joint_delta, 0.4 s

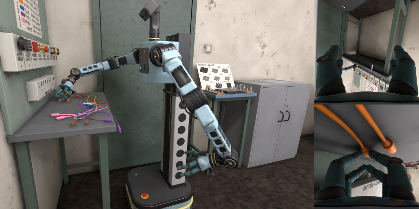R joints 70 56 -85 75 121 -39 -145, 625 -246 846, 46 58 -67, -79 62 0, 8, tips 18 -13 129, 19 11 129, -19 5 127, -19 -5 127. L joints -14 49 -118 41 67 98 -97, 2 365 604, 64 -67 -39, 68 72 -12, 112, tips 19 66 131, 19 -66 131, -19 -66 131, -19 66 131. Torso joints 643. Base. Camera 420 1070 1101, -34 -91 -24, -94 34 2

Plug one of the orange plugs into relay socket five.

R518591506602478490549492t500511496i500482491m500489494r500511494 L500501500502500500499500t500500500r500500500 B500500500
